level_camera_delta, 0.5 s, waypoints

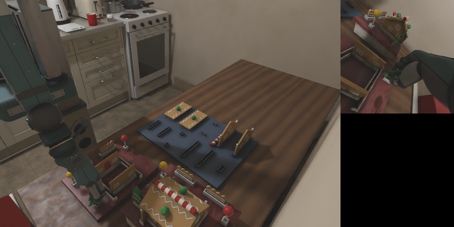R -204 527 334, 4 100 -5, 72 -7 -69, 19, tips 15 30 124, 24 64 125, 6 65 125. Base. Camera 1456, 0 61 79, 100 0 0

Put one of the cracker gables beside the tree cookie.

R500477501500500500504t500497500i500502500m500501500 B500500500
